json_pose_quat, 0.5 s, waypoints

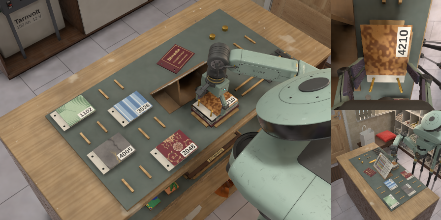R 512 -192 55, 0 0 -100, -100 9 0, 99. Base. Camera 31 569 1198, 41 -44 -80, -74 -68 -1
{"arm": {"position": [0.512, -0.192, 0.055], "rotation": [0.001, -0.674, 0.739, 0.000], "gripper": 0.099}, "base": [0.000, 0.000, 0.000]}

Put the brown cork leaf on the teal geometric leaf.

{"arm": {"position": [0.513, -0.192, 0.047], "rotation": [-0.003, -0.674, 0.739, 0.000], "gripper": 0.114}}
